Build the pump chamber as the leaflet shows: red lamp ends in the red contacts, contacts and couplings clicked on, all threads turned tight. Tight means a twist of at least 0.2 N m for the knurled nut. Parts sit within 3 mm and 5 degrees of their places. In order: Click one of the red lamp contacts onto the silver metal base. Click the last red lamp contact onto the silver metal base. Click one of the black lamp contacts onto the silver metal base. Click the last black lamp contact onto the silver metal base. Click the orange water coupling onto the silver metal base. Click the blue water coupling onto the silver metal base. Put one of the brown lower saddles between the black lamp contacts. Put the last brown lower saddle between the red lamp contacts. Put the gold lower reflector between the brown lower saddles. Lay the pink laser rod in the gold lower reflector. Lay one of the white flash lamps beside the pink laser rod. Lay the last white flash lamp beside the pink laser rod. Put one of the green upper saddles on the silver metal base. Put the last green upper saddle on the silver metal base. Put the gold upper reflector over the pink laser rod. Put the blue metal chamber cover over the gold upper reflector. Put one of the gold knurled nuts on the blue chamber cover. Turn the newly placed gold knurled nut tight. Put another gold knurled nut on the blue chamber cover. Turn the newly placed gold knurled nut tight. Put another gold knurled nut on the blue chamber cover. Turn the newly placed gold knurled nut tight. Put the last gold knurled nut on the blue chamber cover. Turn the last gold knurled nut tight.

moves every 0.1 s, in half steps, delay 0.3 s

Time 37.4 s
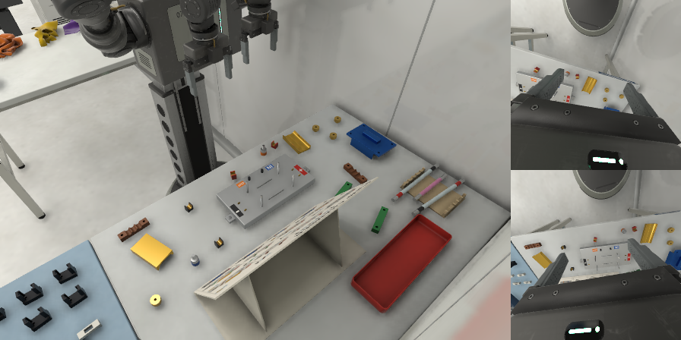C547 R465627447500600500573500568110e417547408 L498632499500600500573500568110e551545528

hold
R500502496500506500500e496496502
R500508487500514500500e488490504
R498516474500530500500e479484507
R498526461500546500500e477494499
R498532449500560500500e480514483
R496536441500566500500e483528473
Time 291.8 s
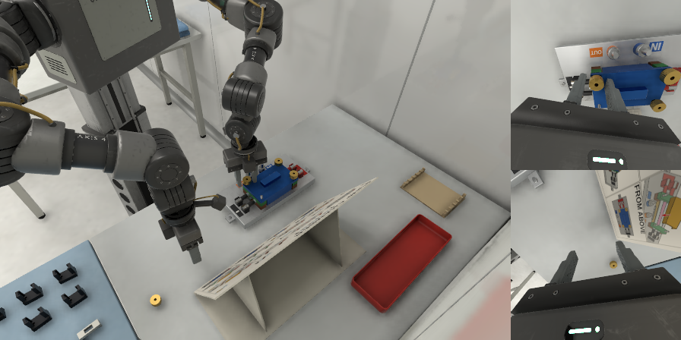C547 R455672348500600500548500412071e406571331 L487683407500600500589500546035e501592461

hold
L498498501
hold
L498498501500508500500
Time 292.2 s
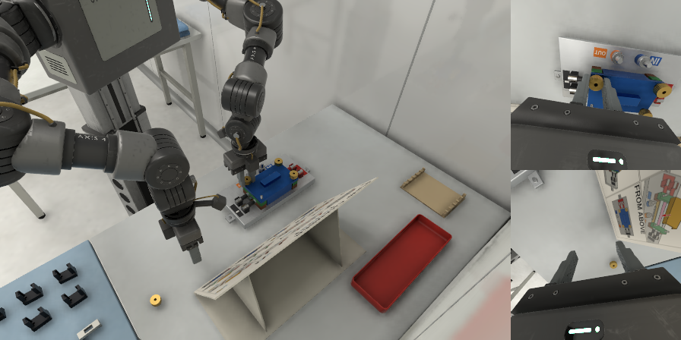C547 R455672348500600500548500412071e406571331 L488683407500600500584500555023e501591461

L498498501500544500500
L498498501500586500500
L498498501500606500500e497470490
L498498501500608500500
L498498501500608500500
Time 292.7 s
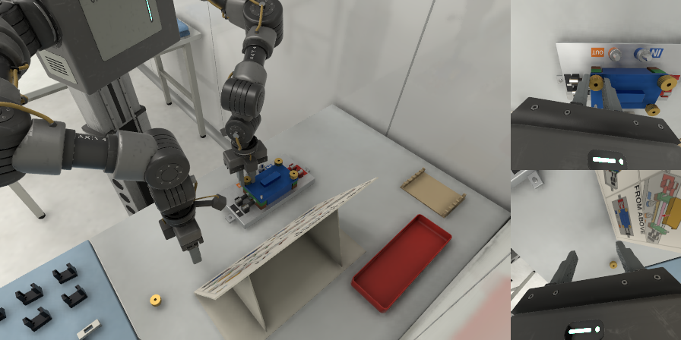C547 R455672348500600500548500412071e406571331 L487683407500600500597500525023e501589460

L499498503500610500500e494466489
L499498503500610500500
L501498502500608500500
L501498502500608500500e495482494
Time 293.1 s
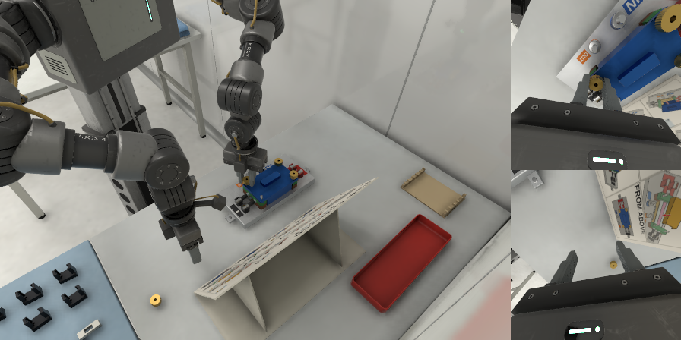C547 R455672348500600500548500412071e406571331 L487683407500600500585500448023e500582458

L501498502500608500500e498496496
L501498502500608500500e501502502
L500498500500608500500e499500503
L500498500500610500500e497498499
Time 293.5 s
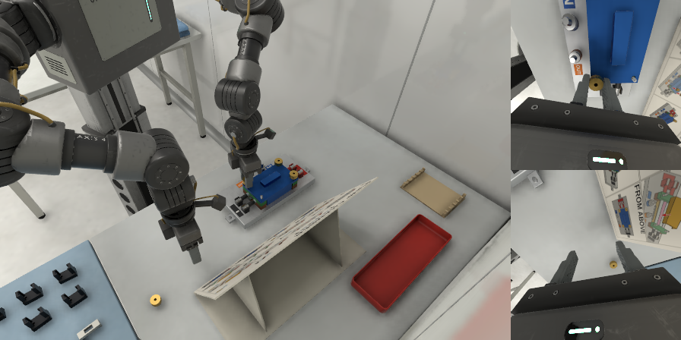C547 R455672348500600500548500412071e406571331 L487683407499600500521500402023e498579457

L500498500500610500500e498498501
L500498500498608501500e501496497
L500498500498608501500e502494504
L500498500498610501500e502496504
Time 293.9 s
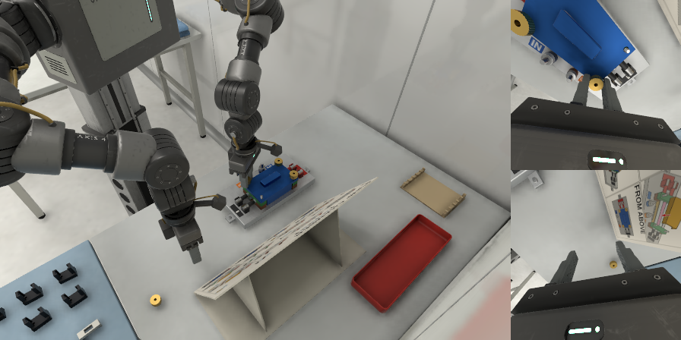C547 R455672348500600500548500412071e406571331 L487683407500600501444500417023e498579456

L500498500498608501500e503502501
L500498500498608501500e503500501
L500498500498608501500e503498501
L500498500500610500500e501502502
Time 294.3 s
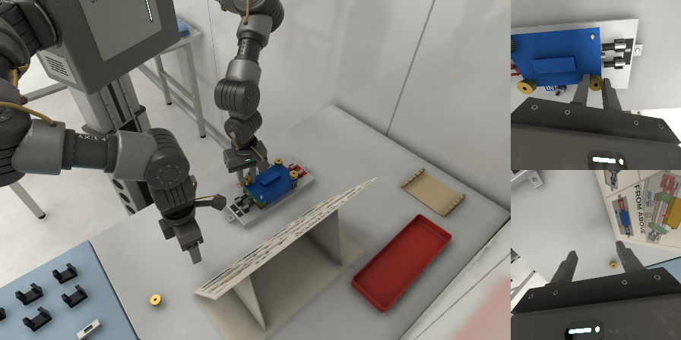C547 R455672348500600500548500412071e406571331 L487683407500600500401500483023e498578456

L500498500500608500500e501502502
L498498501500608500500e499498498
L498498501500610500500e499498498
L498498501498610501500e503498501
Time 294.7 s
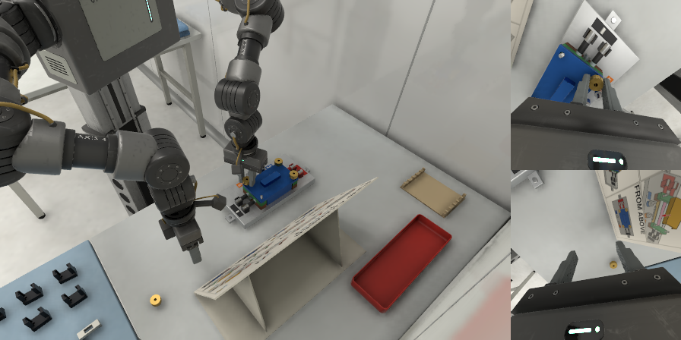C547 R455672348500600500548500412071e406571331 L488683407500600500419500559023e498579457

L498498501498608501500e501492497
L498498501500608500500
L498498501500602500500
L498498501500566500500
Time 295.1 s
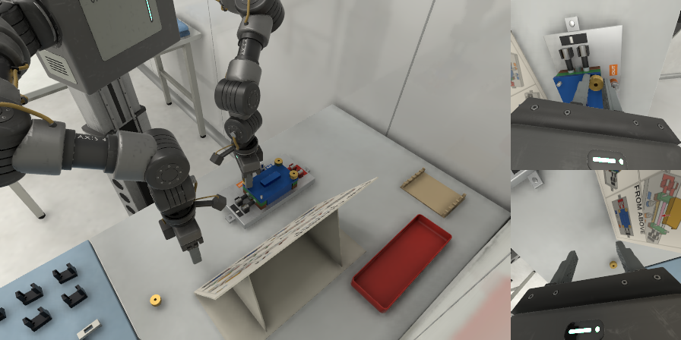C547 R456672348500600500548500412071e406571331 L488683407500600500487500599023e498578456

hold
hold
hold
L498498501500504500512
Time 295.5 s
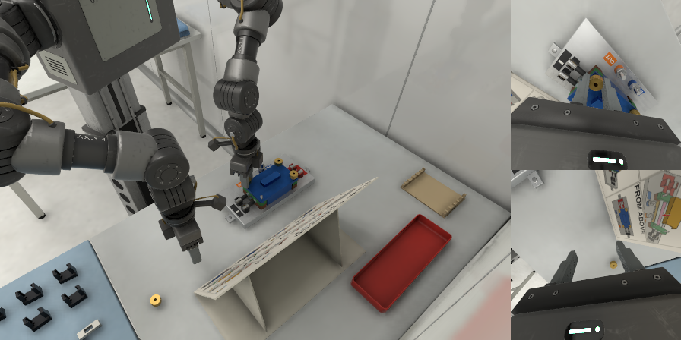C547 R455672348500600500548500412071e406571331 L488683407500600500536500593023e496574455

L498498501500498500500
L498498501500456500500
L500500500500408500500
L503502501500388500500
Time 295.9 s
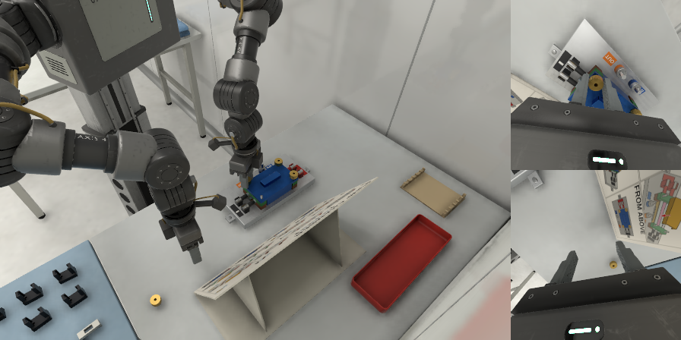C547 R455672348500600500548500412071e406571331 L487683407500600500536500593035e496574455

L503502501500386500500
L500500500500390500500
L500500500500388500500
L500500500500388500500
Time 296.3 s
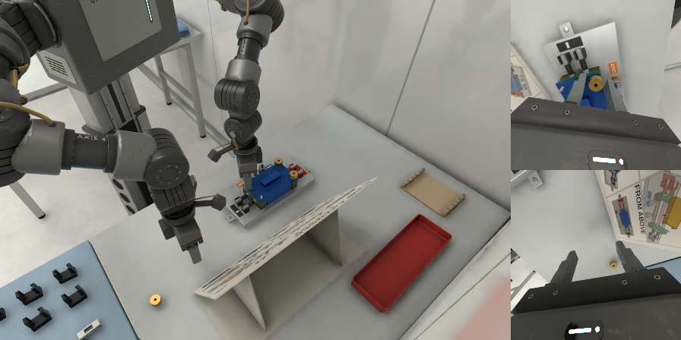C547 R455672348500600500548500412071e406571331 L487683407500600500463500593035e499580457

L500500500500388500500
L500500500502390499500
L500500500502390499500
L498500501500390500500e501520506
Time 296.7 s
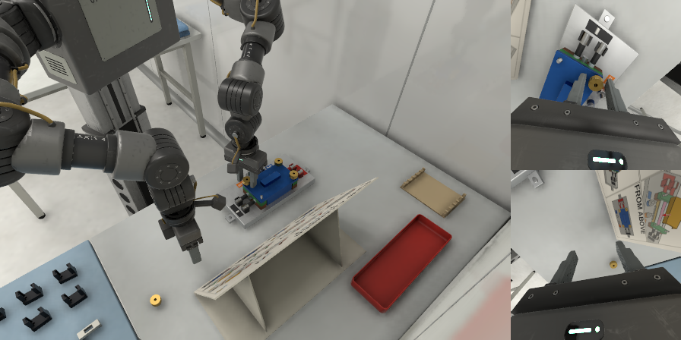C547 R455672348500600500548500412071e406571331 L487683407500600500407500535035e501587460

L498500501500388500500e502512508
L501500502500388500500e502504504
L501500502500390500500e500496496
L500498500500390500500e500500500
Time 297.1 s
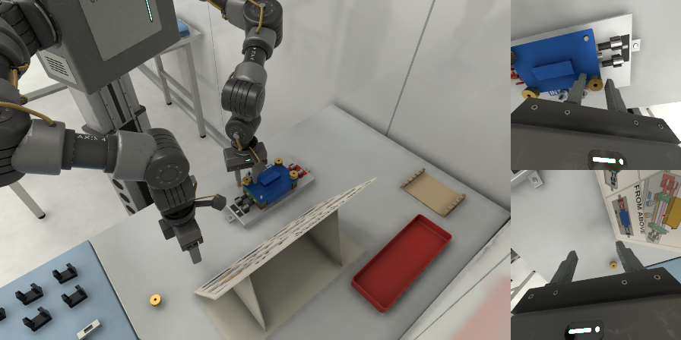C547 R455672348500600500548500412071e406571331 L487683407500600500411500455035e501591461

L500498500500390500500e500500500
L500500500500390500500e500502500
L498500501500388500500e499502498
L498500501500388500500e500500500
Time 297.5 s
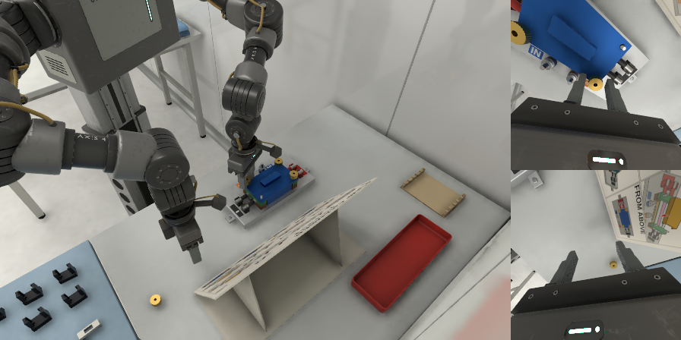C547 R455672348500600500548500412071e406571331 L488683407500600500472500404035e501591461

L500500500500388500500e500498500
L500500500501390502500e499498498
L500500500501390502500e498496496
L500500500500388500500e499500498
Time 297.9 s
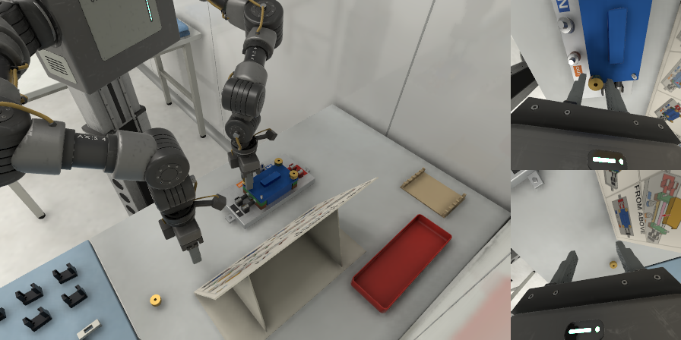C547 R455672348500600500548500412071e406571331 L487683407500600500552500414035e501591461

L501500502502390499500e499498498
L501500502500390500500e501502502
L500498500500394500500e500500500
L498498501500418500500
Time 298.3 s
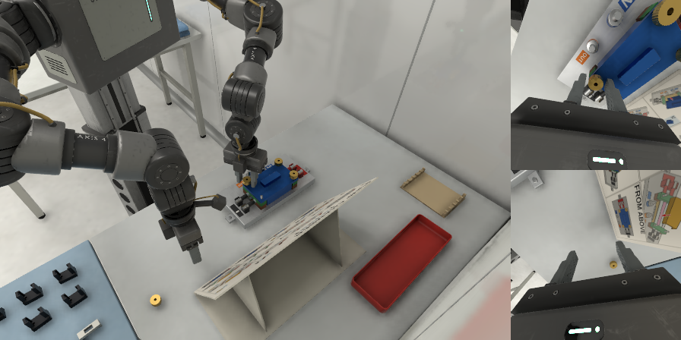C547 R455672348500600500548500412071e406571331 L487683407500600500598500480035e500591461

L498500501500452500465
L500500500500478500500
hold
hold
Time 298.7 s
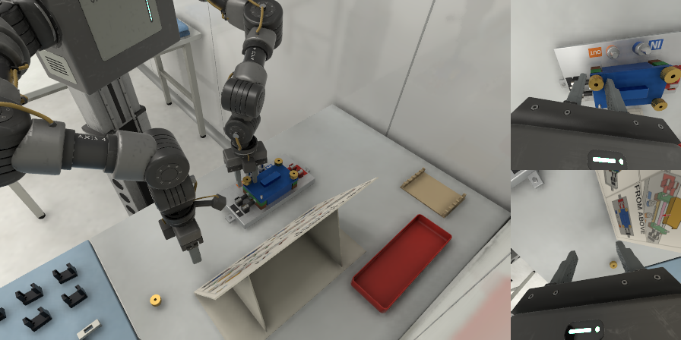C547 R455672348500600500548500412071e406571331 L487683407500600500592500538035e501592461

L498500501500500500500
hold
L498500501501506502500
L498500501501544502500
L498500501500584500500
L500500500498602501500e501470493
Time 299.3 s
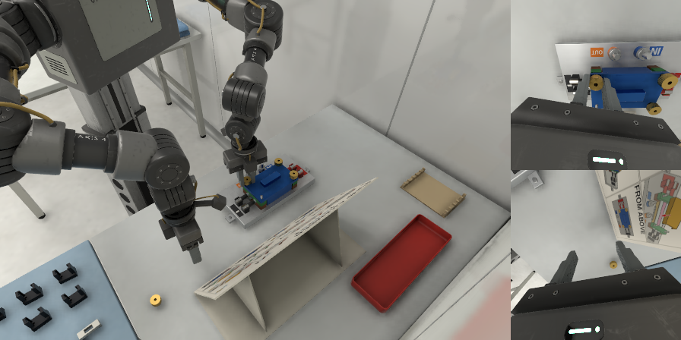C547 R455672348500600500548500412071e406571331 L488683407500600500591500541023e500592461

L500500500500606500500
L500500500500606500500
L500500500500606500500
L500500500500608500500
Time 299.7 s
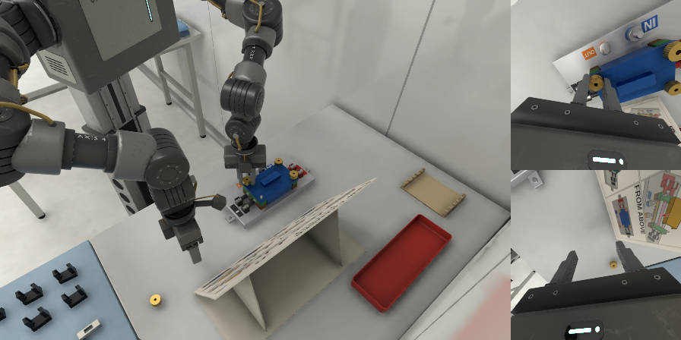C547 R455672348500600500548500412071e406571331 L487683407500600500598500482023e500587460

L500500500500606500500e491468487
L501500502500606500500
L501500502500606500500e495482496
L500500500500606500500e497494499
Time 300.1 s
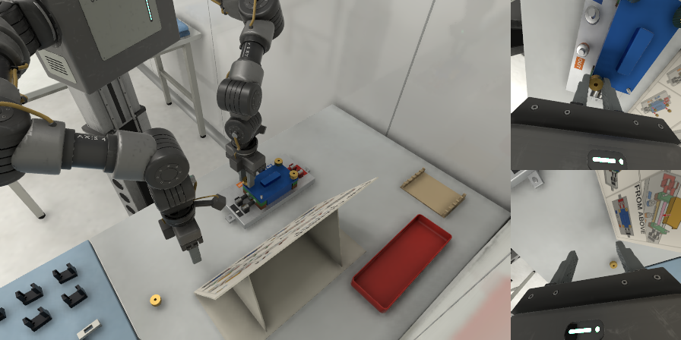C547 R455672348500600500548500412071e406571331 L487683407500600500556500417023e499581457

L500500500500604500500e498500501
L500500500498606501500e500498500
L500500500498606501500e502498504
L500500500500606500500e502506504
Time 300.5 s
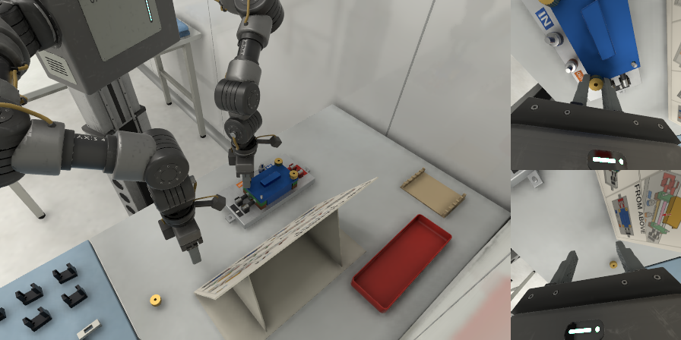C547 R455672348500600500548500412071e406571331 L487683407500600501481500402023e498579456

L500500500500606500500e501506502
L500500500498606501500e501496502
L500500500498606501500e500494500
L500500500498606501500e502498499
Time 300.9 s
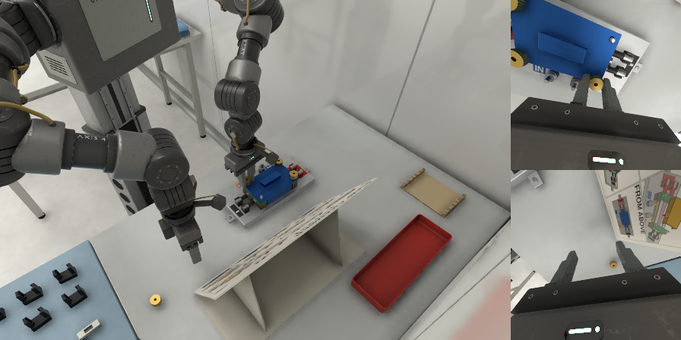C547 R455672348500600500548500412071e406571331 L487683407500600501417500444023e498579457

L500498500500606500500e501500502
L500498500500606500500e502502504
L500498500500606500500e502504504
L500498500500606500500e499500498
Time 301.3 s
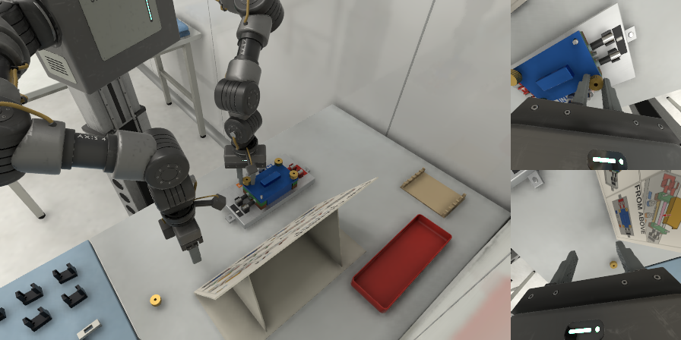C547 R455672348500600500548500412071e406571331 L487683407500600500402500519023e498578457

L500498500500606500500e499500498
L500498500498606501500
L498498501498606501500
L498498501500606500500
